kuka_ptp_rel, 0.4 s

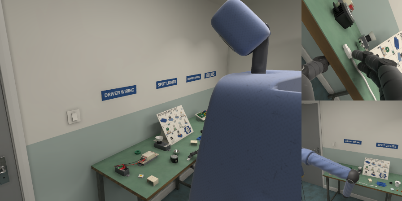R joints 53 71 -120 100 55 -8 103, 710 -503 805, 95 26 -19, 29 -48 83, 48, tips 0 -54 176, 15 9 177, -15 25 178. Torso joints 780. Base. Camera -215 597 1584, 77 -60 -22, -62 -79 -2

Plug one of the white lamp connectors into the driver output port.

PTP_REL {A1 4.17, A2 2.07, A3 -3.39, A4 -5.51, A5 -6.47, A6 24.17, A7 1.99}
GRIP(51.2)
SET_thumb({thumb_x 0.0, thumb_y -3.9, thumb_z -0.1})
SET_index({index_x 0.0, index_y -2.2, index_z 0.4})
